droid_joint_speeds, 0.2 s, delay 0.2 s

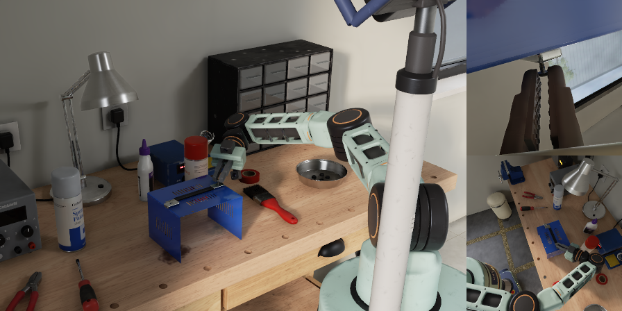R joints 48 89 70 55 -9 105 -111, 597 -85 149, -42 86 -28, -90 -44 0, 7. Torso joints 274. Camera -419 971 884, 61 -68 -41, -74 -68 2

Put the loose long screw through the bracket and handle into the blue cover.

[0.01, 0.00, 0.00, 0.01, 0.00, -0.01, -0.01, 0.95, 0.000]
